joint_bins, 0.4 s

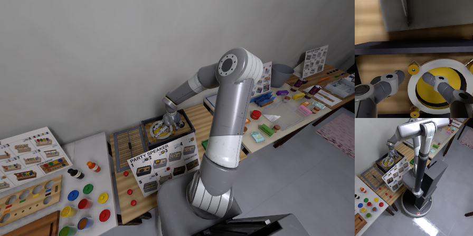R joints 40 40 46 119 -58 47 -64, 523 -5 183, 0 0 -100, 2 100 0, 32, tips 0 -29 176, 30 125 157, 0 26 178, -30 125 157. Torso joints 816. Base. Camera 13 132 941, 61 -21 -77, -32 -95 0

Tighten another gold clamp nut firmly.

124 132 123 128 124 123 132 53 128 128 128 128 128 128 128 128 128 128 128 128 128 128 128 128
